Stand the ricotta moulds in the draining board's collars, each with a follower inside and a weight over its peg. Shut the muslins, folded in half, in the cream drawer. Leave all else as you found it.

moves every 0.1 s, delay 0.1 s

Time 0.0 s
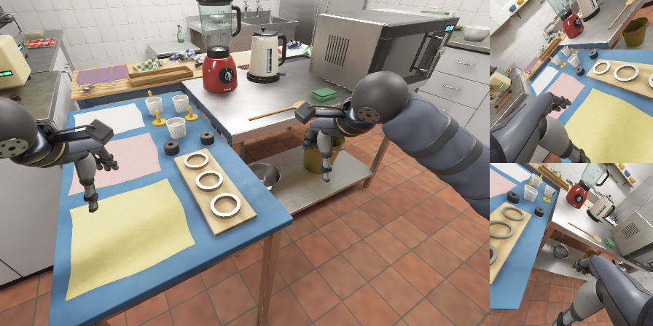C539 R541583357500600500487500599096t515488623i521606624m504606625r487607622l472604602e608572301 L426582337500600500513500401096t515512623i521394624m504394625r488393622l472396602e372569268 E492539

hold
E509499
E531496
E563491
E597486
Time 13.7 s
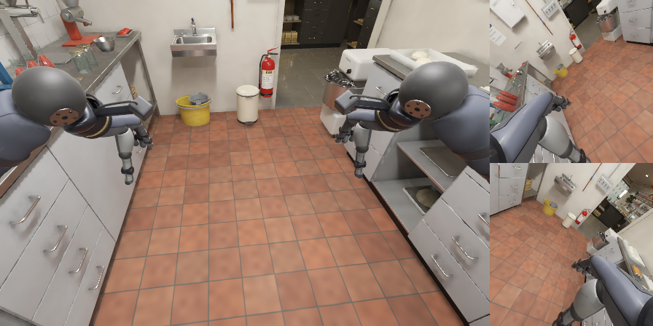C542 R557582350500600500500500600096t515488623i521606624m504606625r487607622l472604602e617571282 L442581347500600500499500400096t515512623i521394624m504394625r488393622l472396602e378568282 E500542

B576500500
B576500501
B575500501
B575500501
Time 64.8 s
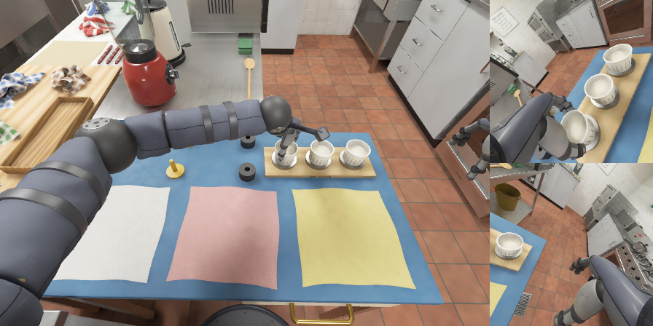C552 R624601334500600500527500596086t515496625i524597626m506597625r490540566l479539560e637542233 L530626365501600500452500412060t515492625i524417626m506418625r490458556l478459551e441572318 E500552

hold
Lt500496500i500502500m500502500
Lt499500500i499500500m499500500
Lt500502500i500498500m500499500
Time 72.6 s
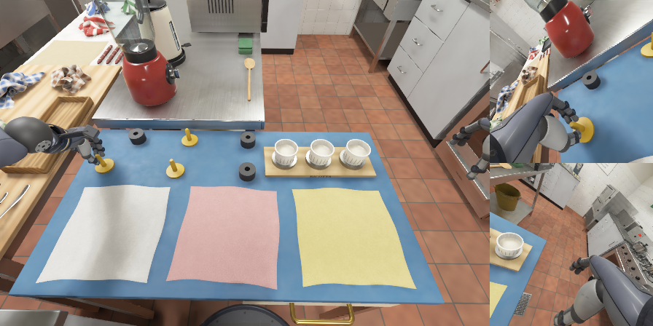C552 R624600334500600500527500596086t515496625i524597626m506597625r490540566l479539560e637542233 L391631361500600500516500401016t515470624i524441626m506437625r490460566l478461560e365560265 E500552

Lt500495500i500507499m500504500
Lt499500500i500502499m500505500
Lt500501500m500506500
Lm500505500
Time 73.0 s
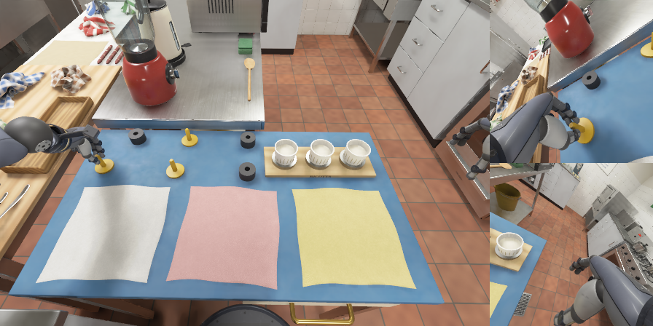C552 R624600334500600500527500596086t515496625i524597626m506597625r490540566l479539560e637542233 L391631361500600500516500401009t514468625i524445626m506442625r490460566l478461560e365560265 E500552

Lm500505500
Lt501493499i499502500m500501499l501500499
Lt501488497i499504499m500502498r500500498l501500498
Lt501487496i499505498m500503497r500500497l501500497
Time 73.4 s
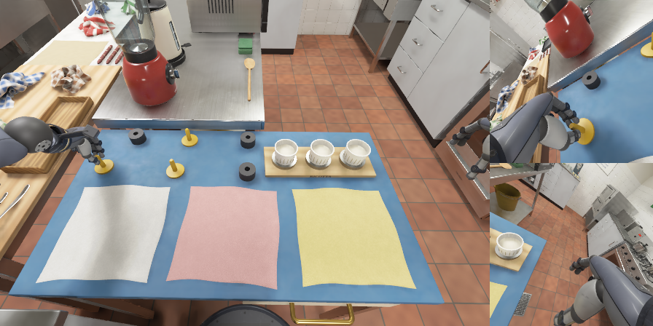C552 R624600334500600500527500596086t515496625i524597626m506597625r490540566l479539560e637542233 L391631361500600500516500401008t515468625i524445626m506445626r490460566l479461559e365560265 E500552

Lt500491497i499504498r500500497
Lr500500497l501500497
Lt501492498r500500497
Lr500500497l500500498
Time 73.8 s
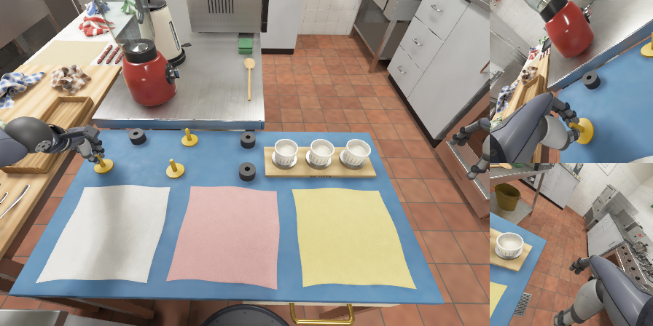C552 R624600334500600500527500596086t515496625i524597626m506597625r490540566l479539560e637542233 L391631361500600500516500401006t514466624i524446625m507444625r490460562l479461556e365560265 E500552

Lr500500497l500500498
L500499500
L500494500r500499498l500499498
L500486500
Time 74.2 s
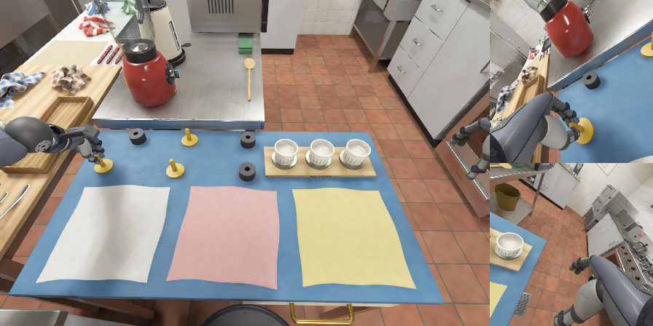C552 R624600334500600500527500596086t515496625i524597626m506597625r490540566l479539560e637542233 L391631361500600500516500401006t515466624i524446625m507445625r490460559l479461554e365560265 E500552

L500478500
L502473500r499499499l500499499
L510470500500501500500
L519470500500503500500
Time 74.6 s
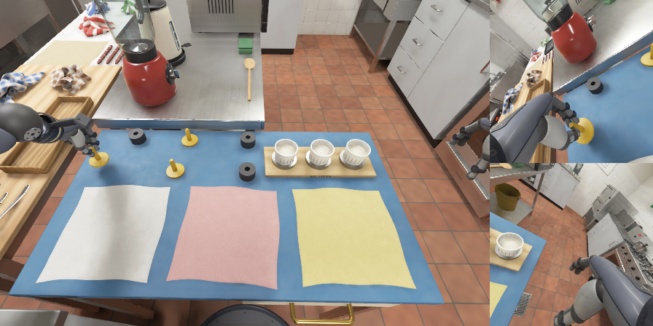C552 R624600334500600500527500596086t515496625i524597626m506597625r490540566l479539560e637542233 L391621361500600500516500401006t515466624i524446625m506445625r490459557l479459552e364558264 E500552

L528473501500504500500m499503499r500498499l500499499
L535479501500505500500
L539485501500505500500
L541490501500505499500
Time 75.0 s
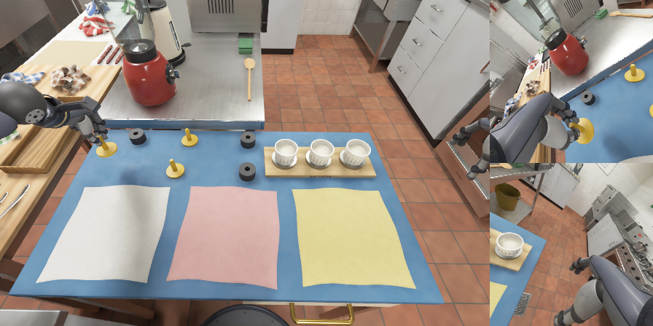C552 R624600334500600500527500596086t515496625i524597626m506597625r490540566l479539560e637542233 L404611361499600500510500400006t515466624i524445625m506444625r490457556l478458551e365557266 E500552

L541493501500506499500e508499519
L541495501500506500500
L541496501500506500500
L542497501500506500500
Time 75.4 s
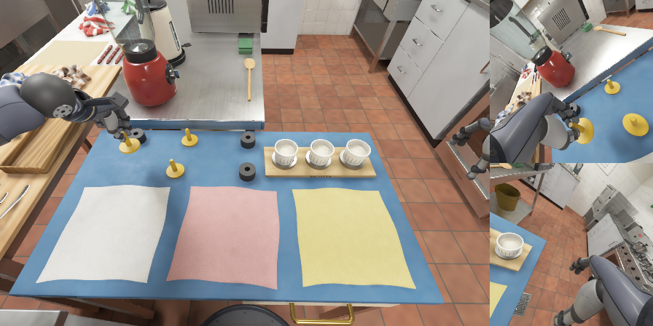C552 R624600334500600500527500596086t515496625i524597626m506597625r490540566l479539560e637542233 L421608361500600500502500400006t515466624i524445625m506444625r490457556l478458551e368557274 E500552

L542498501499506500500
L542498501500506500500
L541497501500506500500e516499524
L541497501500506500500
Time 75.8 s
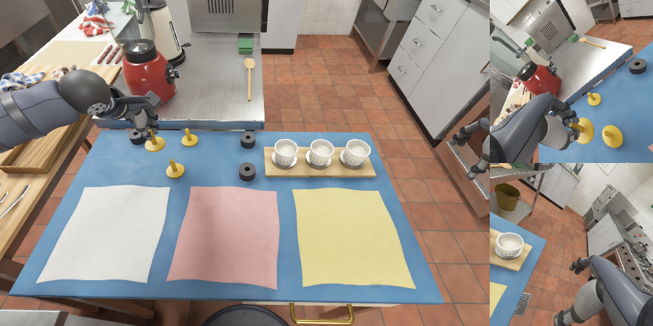C552 R624600334500600500527500596086t515496625i524597626m506597625r490540566l479539560e637542233 L439607362500600500493500400006t515466624i524445625m506444625r490457556l478458551e374559284 E500552

L541497501500506499500
L541498501500506499500
L541498501500506500500
L541498501500506500500
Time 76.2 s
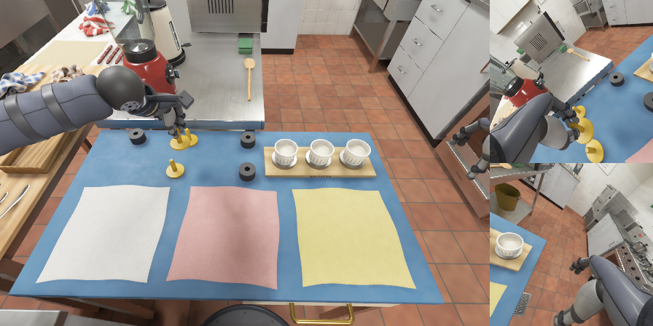C552 R624600334500600500527500596086t515496625i524597626m506597625r490540566l479539560e637542233 L457606362500600500484500401006t515466624i524445625m506444625r490457556l478458551e382560294 E500552

L541498501500506500500
L541498501500506500500e525498521
L542498501501507500500
L542498500501507500500t500493498i499505499
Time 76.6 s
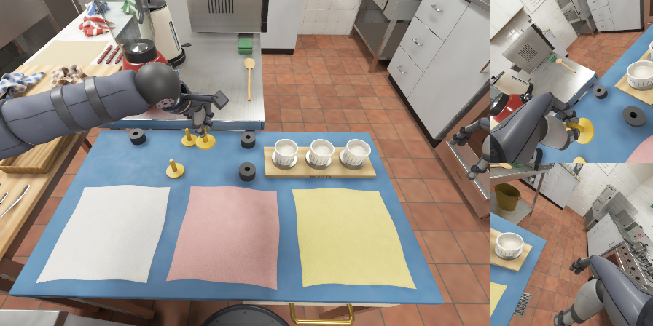C552 R624600334500600500527500596086t515496625i524597626m506597625r490540566l479539560e637542233 L475605362500600500475500403006t515466624i524445625m506444625r490457556l478458551e393560304 E500552

L541499500500506500500
L541499501500506499500
L541499501500506499500
L541499501500506500500e531498514
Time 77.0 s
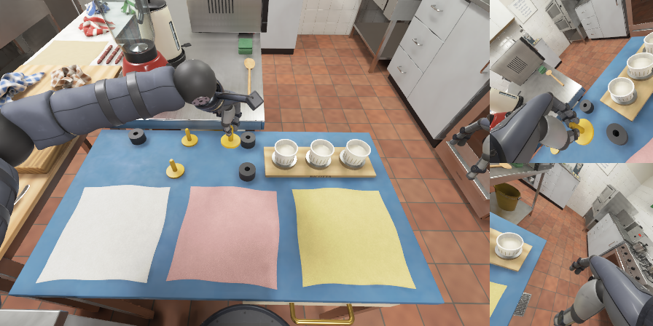C552 R624600334500600500527500596086t515496625i524597626m506597625r490540566l479539560e637542233 L495605363500600500465500406006t514466624i524446626m506444625r490457556l478458551e409561313 E500552

L541499501500506500500e535496514
L542499501500506500500
L542499500501506500500
L541499500501505499500
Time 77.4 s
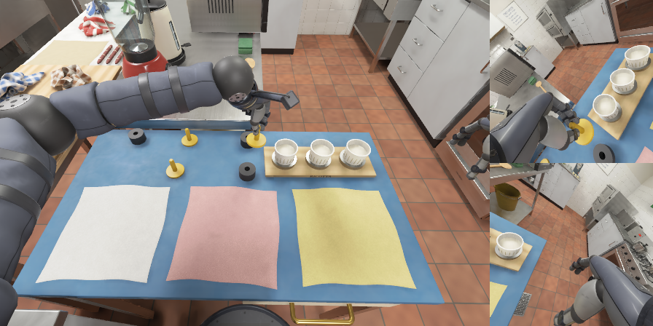C552 R624600334500600500527500596086t515496625i524597626m506597625r490540566l479539560e637542233 L510604363500600499458499409006t514466624i524446626m506444625r490457556l478458551e420560317 E500552

L541499501500505499500
L541499501500506500500
L541499501500506500500e536496503
L540499501501505500500e537494502
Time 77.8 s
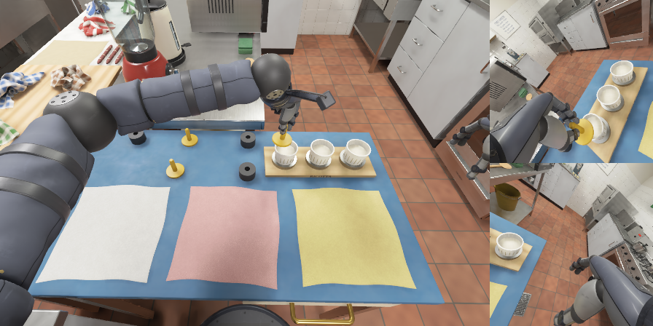C552 R624600334500600500527500596086t515496625i524597626m506597625r490540566l479539560e637542233 L528604363500600500450499413006t514466624i524446626m506444625r490457556l478458551e436561320 E500552

L536500501501504500500
L534501500500504499500i499505498
L530502500500504499500
L528503500500504500500
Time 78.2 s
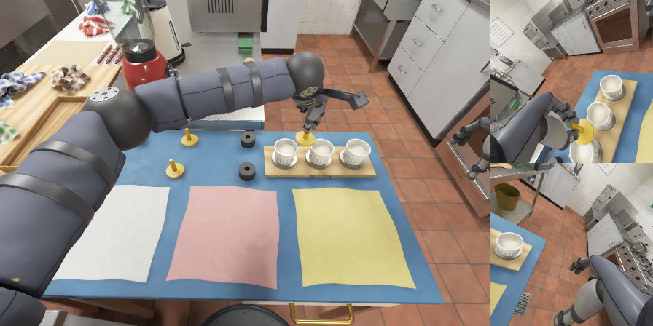C552 R624600334500600500527500596086t515496625i524597626m506597625r490540566l479539560e636542233 L544604363500600500445500417006t514466624i524446625m506444625r490457556l478458551e451559320 E500552

L524505501501503500500
L521506501501502499500
L516508500500502499500
L511509500
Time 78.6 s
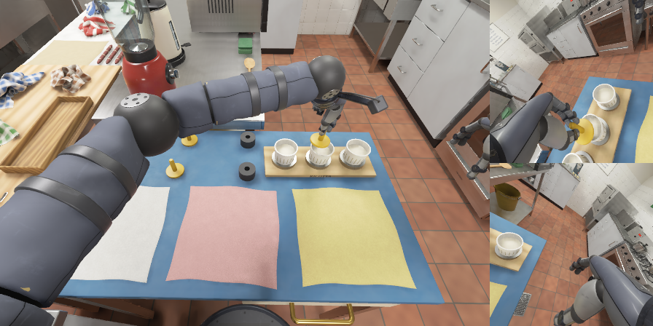C552 R624600334500600500527500596086t515496625i524597626m506597625r490540566l479539560e636542233 L554606364500600500441500419006t514466624i524446625m506444625r490457556l478458551e461560318 E500552

L505510500
L501509500501500500500
L500505500
hold
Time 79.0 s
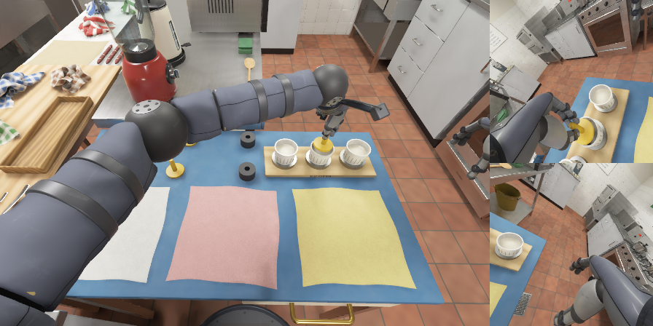C552 R624600334500600500527500596086t515496625i524597626m506597625r490540566l479539560e637542233 L556610364500600500440500420006t514466624i524446625m506444625r490457556l478458551e465563316 E500552

L500500500
hold
Lt502493498
hold
L500501500
L501504501
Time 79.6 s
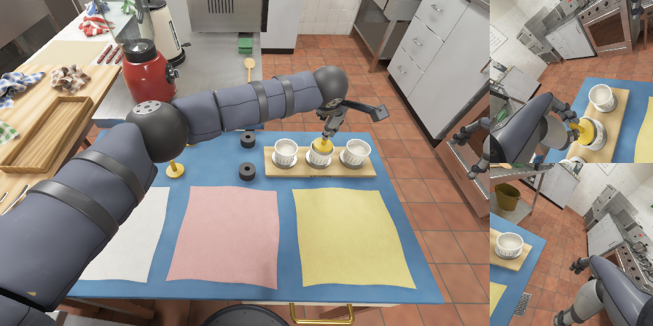C552 R624600334500600500527500596086t515496625i524597626m506597625r490540566l479539560e637542233 L556611364500600500440500420006t514466624i524446625m506444625r490457556l478458551e465563316 E500552

L501508501
L501509501
L500509500
L500509500e500501499
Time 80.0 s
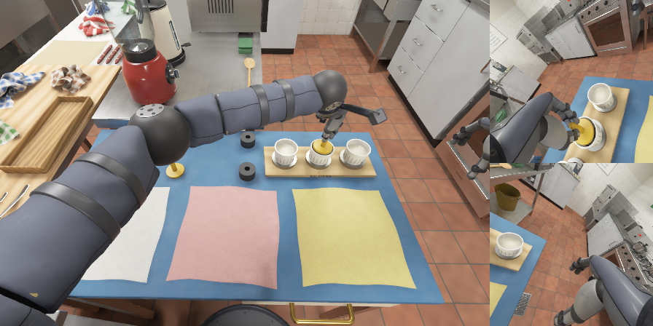C552 R624600334500600500527500596086t515496625i524597626m506597625r490540566l479539560e636542233 L556613364500600500440500420006t514466624i524446625m506444625r490457556l478458551e466564316 E500552

L499508500
L500506500
L500505499
hold
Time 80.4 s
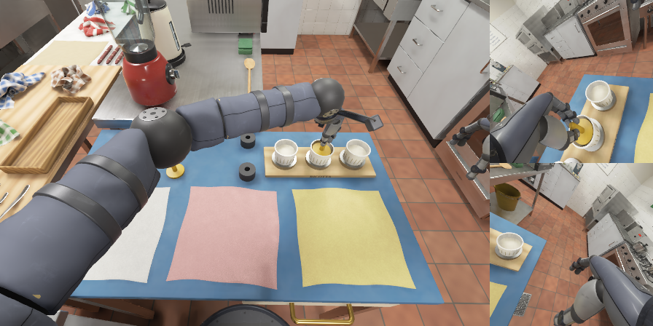C552 R624600334500600500527500596086t515496625i524597626m506597625r490540566l479539560e637542233 L556617364500600500440500420006t514466624i524446625m506444625r490457556l478458551e466566315 E500552

hold
Lt503491498i498505498
Lt502492498
Lt501496499i499502499m500501499
Lt500501500i501500500m500501500
Lt500502500i501499500m500499500
Lt500503500i500497500m500497500
Lt500503500i500496500m500496500
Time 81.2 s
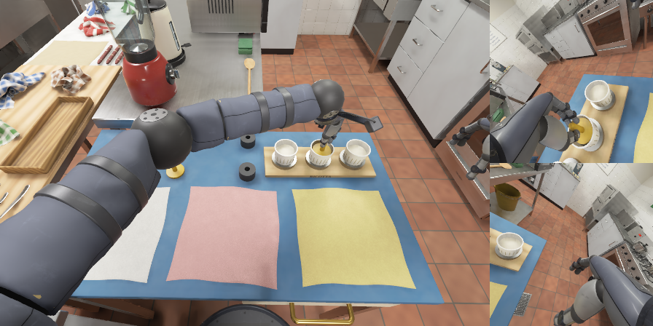C552 R624600334500600500527500596086t515496625i524597626m506597625r490540566l479539560e637542233 L557618364500600500440500420009t514468624i524445625m506444625r490457556l478458551e466566315 E500552

Lt501507500i500489500m500491500r500501502l500501501
Lt501512500i500484500m500485500r500500504l501503503
Lt501508500i500486500r500501504l500501504
Ll500501503
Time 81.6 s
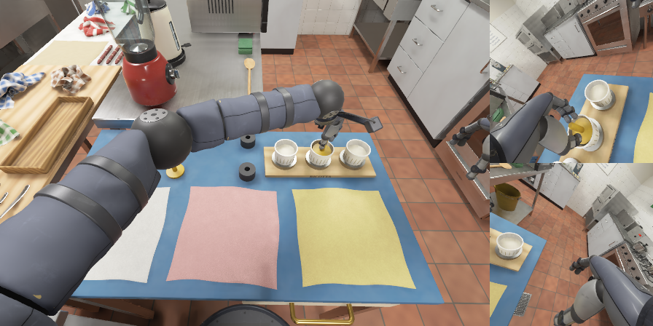C552 R624600334500600500527500596086t515496625i524597626m506597625r490540566l479539560e637542233 L556618364500600500440500420032t514478625i524432625m506431625r490457559l478460553e466566315 E500552

Lm501498500r500503504l501500505
Lr500502504
Ll501500503
Lr500500502
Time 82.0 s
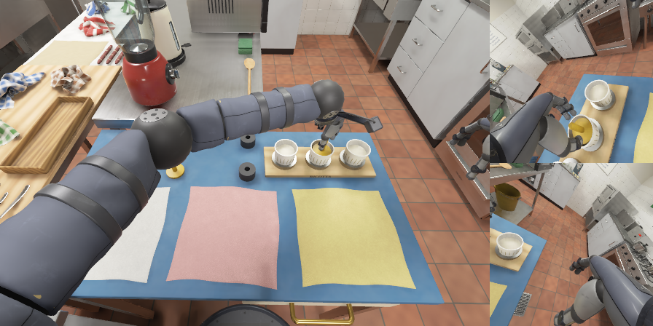C552 R624600334500600500527500596086t515496625i524597626m506597625r490540566l479539560e637542233 L556618364500600500440500420038t515480624i524427625m507427625r490460564l479461559e466566315 E500552

Lr500500502l500500501
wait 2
L499493500
L499485500
L497478501
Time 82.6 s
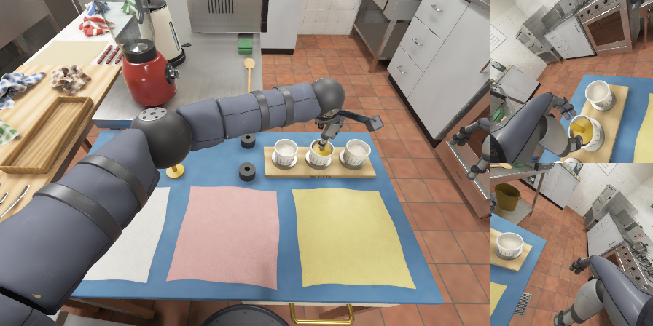C552 R624600334500600500527500596086t515496625i524597626m506597625r490540566l479539560e636542233 L556615364500600500440500420038t515480624i524427625m507427625r490460566l479461560e466564316 E500552

L493475501
L480478502500498500500
L468484504499496500500
L459491506499495500500e462495507
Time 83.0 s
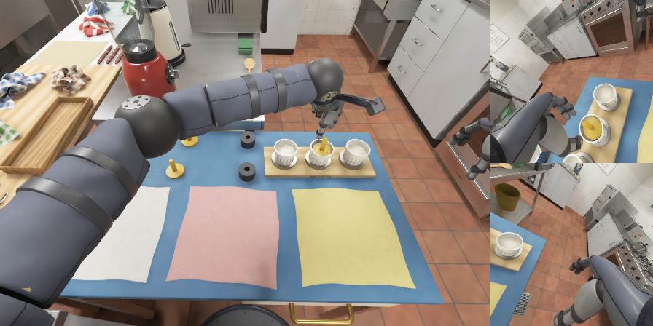C552 R624600334500600500527500596086t515496625i524597626m506597625r490540566l479539560e636542233 L549606365500600500443500418038t515480624i524427625m507427625r490460566l479461560e457561318 E500552

L456495507500495500500e461495506
L456499507500496500500
L456501507499495501500
L457502508499494501500
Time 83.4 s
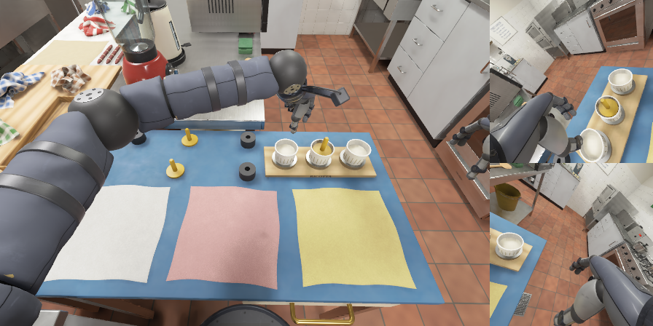C552 R624600334500600500527500596086t515496625i524597626m506597625r490540566l479539560e637542233 L533605368500600500448501415038t515480624i524427625m507427625r490460566l479461560e445560320 E500552

L457502509500494500500
L457503510500495500500
L457503510500495500500e468499495
L458504510500494500500
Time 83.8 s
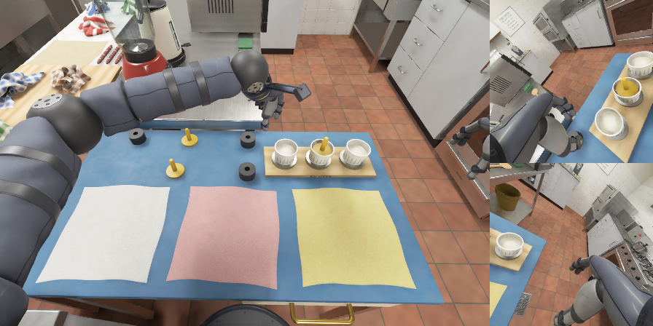C552 R624600334500600500527500596086t515496625i524597626m506597625r490540566l479539560e637542233 L514606372500600500455500411038t515480624i524427625m507427625r490460566l479461560e430561319 E500552

L459504511500494500500
L459504511500494500500
L458505511500494500500
L458506510499494501500e474500490
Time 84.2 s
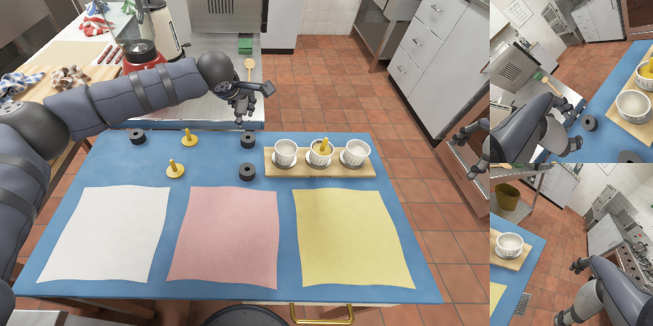C552 R624600334500600500527500596086t515496625i524597626m506597625r490540566l479539560e637542233 L494608377501600500464501407038t515480624i524427625m507427625r490460566l479461560e414563315 E500552

L458506510499494501500e476499490
L458506511500494500500e476500489
L459507511500495500500
L459508510500495500500
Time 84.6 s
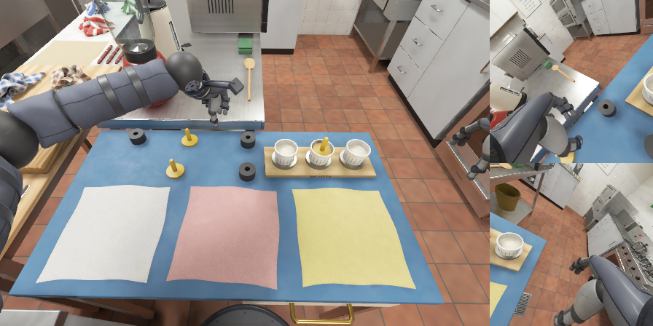C552 R624600334500600500527500596086t515496625i524597626m506597625r490540566l479539560e637541233 L479610381500600500472500404038t515480624i524427625m507427625r490460566l479461560e406562311 E500552

L460509510500495500500
L462512509500495500500
L466513508500496500500
L471516507500497500500
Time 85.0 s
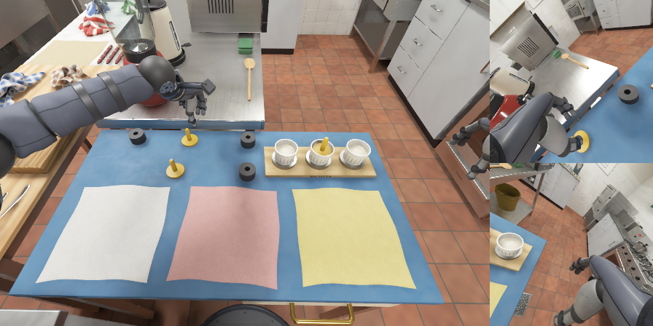C552 R624600334500600500527500596086t515496625i524597626m506597625r490540566l479539560e637542233 L462615386500600500478500402038t515480624i524427625m507427625r490460566l479461560e398564307 E500552

L476518506500498500500e492505493
L484520504e496504496
L492522501501499500500
L497522500
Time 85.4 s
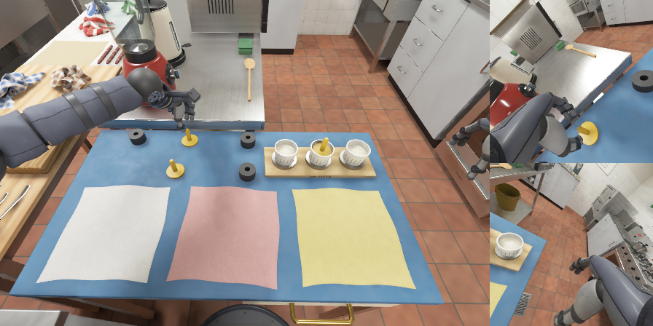C552 R624600334500600500527500596086t515496625i524597626m506597625r490540566l479539560e637542233 L453623388500600500481500402038t515480624i524427625m507427625r490460566l479461560e395567304 E500552

L499518500
L501514500
L500511500
L500506500
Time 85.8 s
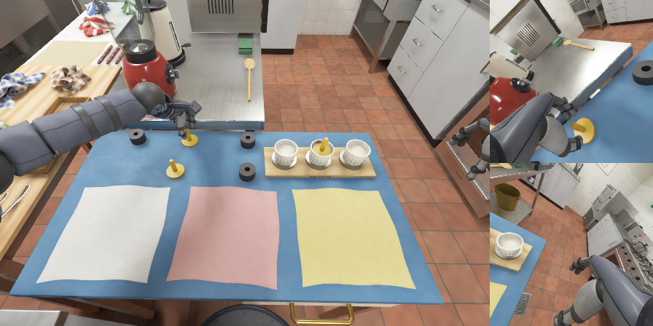C552 R624601334500600500527500596086t515496625i524597626m506597625r490540566l479539560e637542233 L453630388500600500481500402038t515480624i524427625m507427625r490460566l479461560e395570303 E500552

hold
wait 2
Lt500495500i500505500m500505500
hold
Lt500495500i500505500m500505500
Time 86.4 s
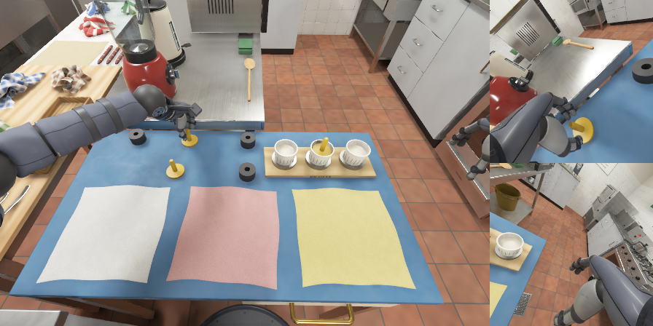C552 R624601334500600500527500596086t515496625i524597626m506597625r490540566l479539560e637542233 L453631388500600500481500402036t515479624i524428625m507428625r490460566l479461560e396571303 E500552

Lt500495500i500505500m500505500
Lt500496500i500505500m500505500
Lt500495500i500505500m500505500
Lt500496500i500505500m500505500
